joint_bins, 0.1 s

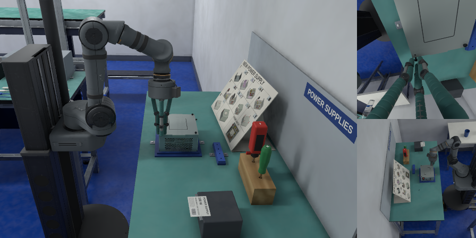R joints 46 -58 -5 122 -34 78 55, 394 -123 113, -1 -20 -98, 87 49 -10, 12. Torso joints 659. Base. Camera 400 -1067 688, 5 87 -48, 100 -4 3

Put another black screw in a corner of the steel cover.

135 131 129 125 140 127 113 20 128 128 128 128
